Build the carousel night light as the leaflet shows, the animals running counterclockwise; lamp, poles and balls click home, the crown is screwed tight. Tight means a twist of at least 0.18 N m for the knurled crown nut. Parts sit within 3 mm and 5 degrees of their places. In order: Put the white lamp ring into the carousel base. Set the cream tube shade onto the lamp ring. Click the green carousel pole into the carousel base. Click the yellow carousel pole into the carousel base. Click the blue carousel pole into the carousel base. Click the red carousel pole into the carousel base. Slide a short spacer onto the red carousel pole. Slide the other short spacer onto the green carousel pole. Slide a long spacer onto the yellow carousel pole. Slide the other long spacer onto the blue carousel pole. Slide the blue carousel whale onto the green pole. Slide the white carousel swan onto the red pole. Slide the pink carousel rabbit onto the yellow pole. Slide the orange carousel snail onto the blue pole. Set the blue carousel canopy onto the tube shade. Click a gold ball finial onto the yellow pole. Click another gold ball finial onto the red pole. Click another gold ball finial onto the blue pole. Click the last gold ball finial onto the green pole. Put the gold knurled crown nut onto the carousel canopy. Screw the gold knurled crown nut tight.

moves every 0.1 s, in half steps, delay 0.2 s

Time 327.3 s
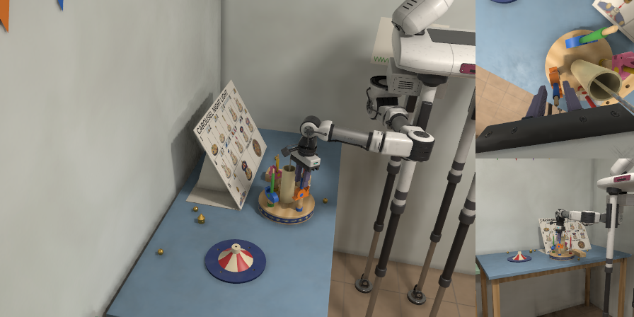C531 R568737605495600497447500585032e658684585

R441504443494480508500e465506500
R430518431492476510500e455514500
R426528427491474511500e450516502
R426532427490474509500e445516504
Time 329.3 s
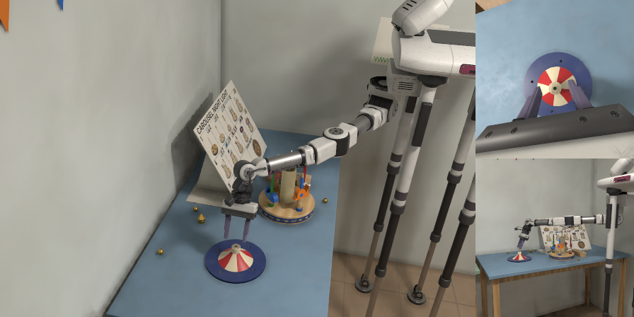C531 R507753543489591460404500527052e594694608

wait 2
R500504500
R500512500
R503524500
R504534502
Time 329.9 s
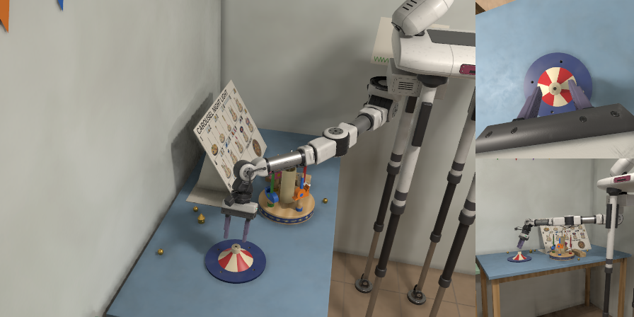C531 R507754543489591459404500527052e594694608

R506540500
R504536499
R501528499
R499518501
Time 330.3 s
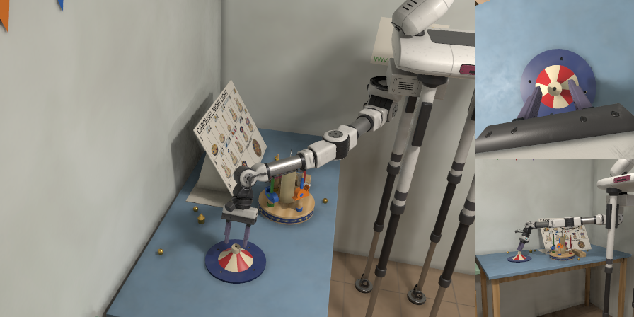C531 R508760543489591459404500527052e594697608

R499510501
R500504500
hold
R500500500500500500460
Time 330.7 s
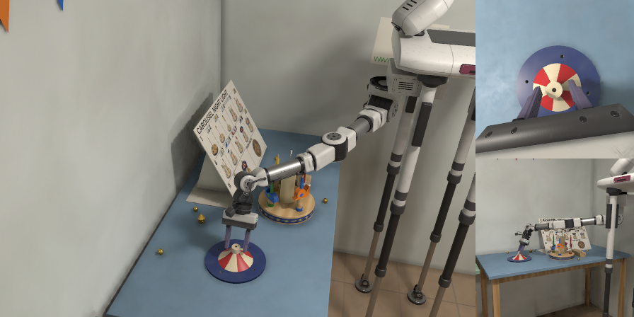C531 R508765543489591459404500527052e593699609

R500500500500500500460
R500500500500500500460
hold
R500500500500500500460
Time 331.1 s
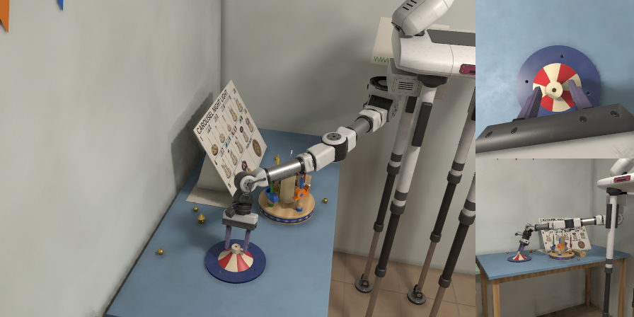C531 R508765543489591459404500527052e593699609

R500500500500500500471
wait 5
R500498500
R500496500
R500488500
R500478503
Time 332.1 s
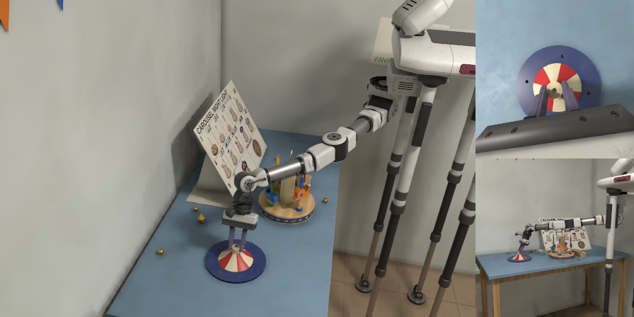C531 R508765543489591459404500527027e593699609

R502462509500502500500
R503444516
R507426526500502500500
R507412537500504500500
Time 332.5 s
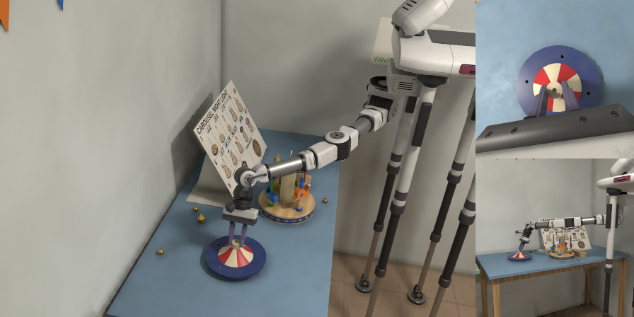C531 R508759544489591459404500528027e595697607

R509406546500506500500
R510402550
R511400552500504500500
R510400553501506501500
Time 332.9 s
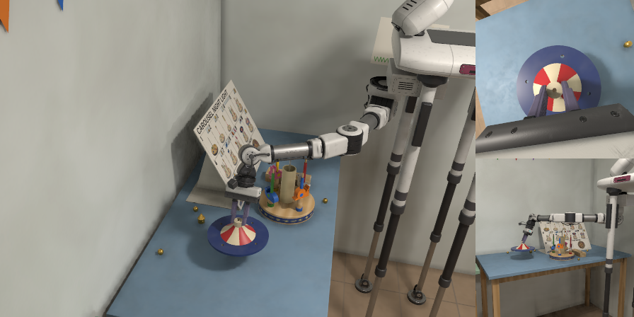C531 R510741553487590459405500531027e603687600

R511400552500506500500
R510400553501506499500
R510400553501506499500
R510404556500506500500
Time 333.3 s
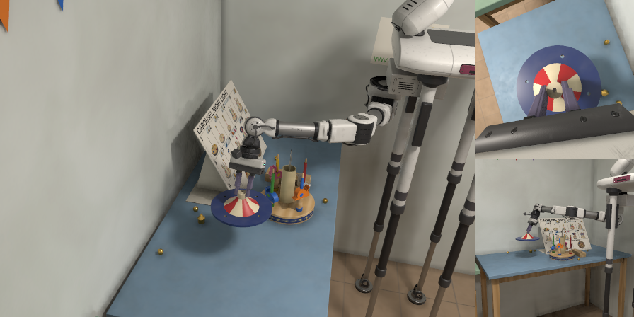C531 R512719563486590460406500534027e609676598

R511414560500506500500
R512426567500506500500
R516446580501508501500e514476498
R519466590500510500500
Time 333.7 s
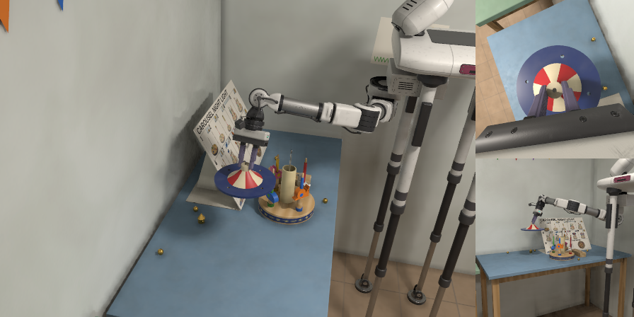C531 R514700576484591461408500539027e612665599

R520484600501510499500
R521494607501510499500
R521498610500510500500
R523498609500512500500
